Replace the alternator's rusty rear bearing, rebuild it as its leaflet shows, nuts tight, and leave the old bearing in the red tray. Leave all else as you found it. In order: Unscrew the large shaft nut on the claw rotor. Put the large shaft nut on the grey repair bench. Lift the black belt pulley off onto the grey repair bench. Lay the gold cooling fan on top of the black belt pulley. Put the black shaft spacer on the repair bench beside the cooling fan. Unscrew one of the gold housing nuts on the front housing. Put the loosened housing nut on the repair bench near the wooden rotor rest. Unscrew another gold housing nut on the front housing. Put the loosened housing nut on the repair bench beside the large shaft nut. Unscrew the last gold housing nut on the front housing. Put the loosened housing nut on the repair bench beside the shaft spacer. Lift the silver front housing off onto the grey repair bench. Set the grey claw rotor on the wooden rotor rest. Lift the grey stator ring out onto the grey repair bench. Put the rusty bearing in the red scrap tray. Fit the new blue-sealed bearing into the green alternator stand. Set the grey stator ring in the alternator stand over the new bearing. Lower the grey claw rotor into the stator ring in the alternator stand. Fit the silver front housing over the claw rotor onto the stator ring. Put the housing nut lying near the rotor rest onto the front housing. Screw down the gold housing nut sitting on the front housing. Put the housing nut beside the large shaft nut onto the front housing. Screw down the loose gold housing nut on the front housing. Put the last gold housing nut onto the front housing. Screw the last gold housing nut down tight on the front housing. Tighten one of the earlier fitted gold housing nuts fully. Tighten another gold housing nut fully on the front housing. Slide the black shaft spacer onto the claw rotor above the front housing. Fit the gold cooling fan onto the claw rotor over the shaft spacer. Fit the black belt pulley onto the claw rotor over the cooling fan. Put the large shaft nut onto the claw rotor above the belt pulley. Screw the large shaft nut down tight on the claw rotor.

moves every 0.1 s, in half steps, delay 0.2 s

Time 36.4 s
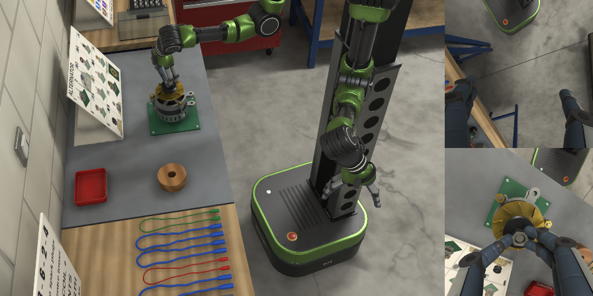C550 R441813599505600498582495442015t500483645i512517647m488514646e535760619 L584798450500600500596500471126t500575645i512426647m488426647e595761534

R500496500498434504500t500499500i500501500m500501500
R501498502500502503500t500498500i500502500m500502500
R504498502498564501500t500497500i500502500m500503500
R504500502500610500500t500497500i500503500m500504500
R502498503500632500500t500495500i500504500m500506500
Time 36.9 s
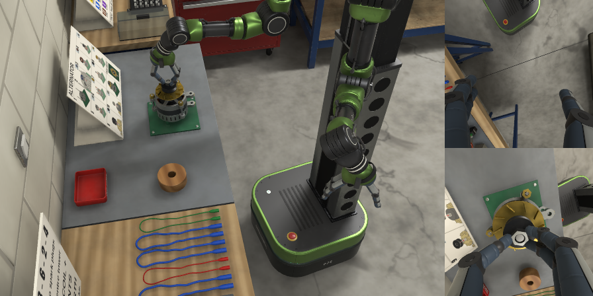C550 R441813599504600500599496490019t500481646i512519647m488516646e539761620 L584798450500600500596500472126t500575645i512426647m488426647e595761534

R502498503501640502500
R502496503501642502500
R501498502501642502500m500502500
R501498502503642500500t500501500i500498500m500500501
R500498503503612500500t500505500i500494500m500496501
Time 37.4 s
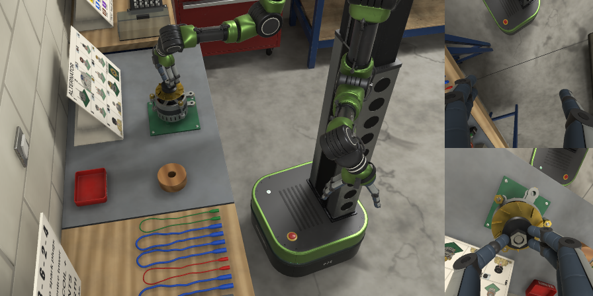C550 R441813600502600496549495413030t500475646i512523647m488522646e528758616 L584798450500600500596500471126t500575645i512426647m488426647e595761534

R501496504502568499500m500495500
Rt500505500i500494500m500494500
R502498503500510500500t500506500i500494500m500494500
Rt500506500i500499500m500494500
R503500500500500500500t500504498i500496498m500496498
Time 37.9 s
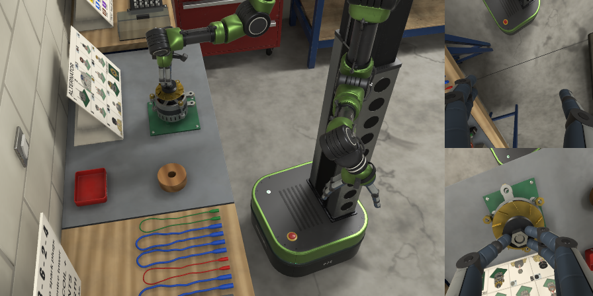C550 R441813600500600496490496401020t500480646i512517647m488518647e521756613 L584798450500600500596500471126t500575645i512426647m488426647e595761534

R501500502500470500500t500509496i500491496m500491496
R500500500499424498500t500513494i500487495m500488495
R500498500500386500500t500511496i500491497m500490497
R500498500500366500500m500491497
R500496500500360503500t500511495m500490496
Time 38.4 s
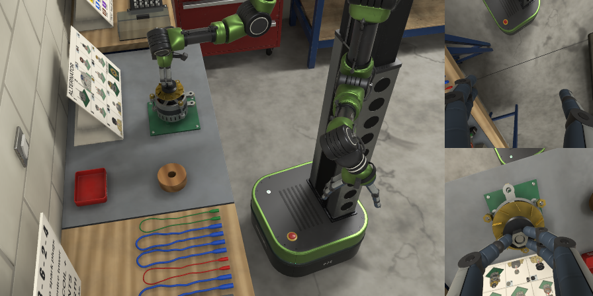C550 R441813600501600496514496401016t500482645i512515646m488517647e525757615 L584798450500600500596500471126t500575645i512426647m488426647e595761534

R500498500500360503500t500512495i500491497m500489496
R499498498500360503500t500513494i500490496m500488495
R499498498500360503500t500514494i500489496
R499496498500388503500t500507498i500495498m500494498
R500496500500434503500t500500501i500501500m500501500
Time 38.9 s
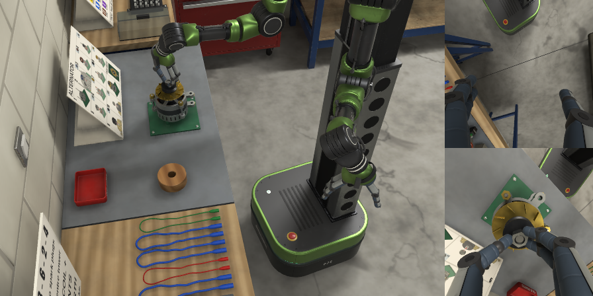C550 R441813599505600498592495460016t500482645i512514646m488516647e537761620 L584797450500600500596500471126t500575645i512426647m488426647e595761534

Rt500498500i500502500m500502500
Rt500497500i500503500m500503500
R501498502500498500500t500496500i500503500m500503500
Rt500495500i500506500m500505500
Rt500498500i500506500m500504500
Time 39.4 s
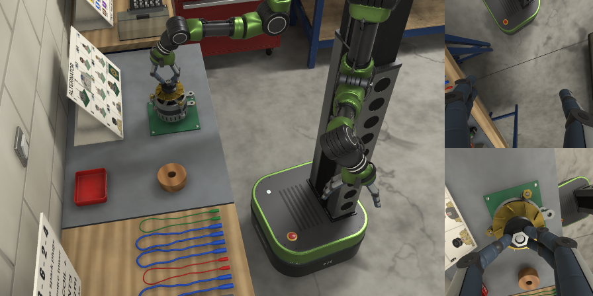C550 R440813599504600500600496498022t500480645i512518647m488519647e539761621 L584798450500600500596500471126t500575645i512426647m488426647e595761534

Rt500499500i500504500m500502500
R503500500500510500500i500501500
R504500502500550500500
R506500501500594500500
R504498502501626502500
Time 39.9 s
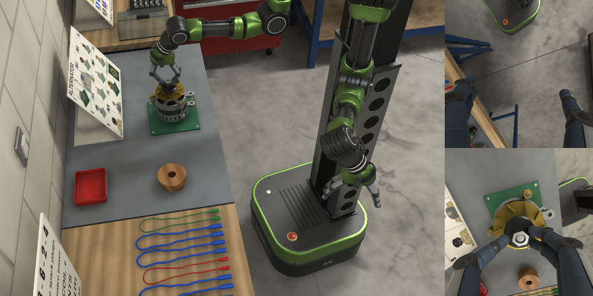C550 R440813599504600500600496495030t500476645i512523647m488523647e539761621 L584798450500600500596500471126t500575645i512426647m488426647e595761534

R501498502501638502500
R500498503501642502500
R500498503501642502500
R501498502503642500500
R502496503503632500500t500504500i500495500m500494500
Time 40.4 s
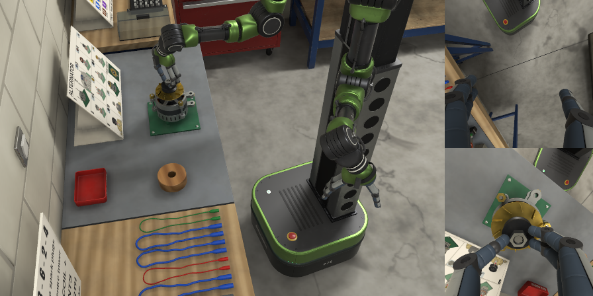C550 R441813600503600496557495418030t500476645i512523647m488523647e530759616 L584798450500600500596500471126t500575645i512426647m488426647e595761534

R502496503502590499500
R502498503502546499500t500504500i500495500m500494500
R502498503500516500500t500504500i500495500m500494500
R503498500500506500500t500505500i500495500m500494500
Rt500501500i500499500m500499500
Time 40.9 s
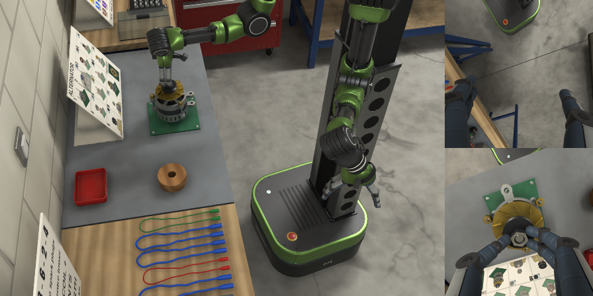C550 R441813600499600496490496401021t500480645i512518647m488517647e521756613 L584798450500600500596500471126t500575645i512426647m488426647e595761534

R503500500500490500500t500506498i500495498m500495498
R501500502499448498500t500512495i500490496m500490496
R500500500499404498500t500516493i500487495m500487495
R500498500500374500500m500489495
R500498500501362502500t500515494i500487495m500488495
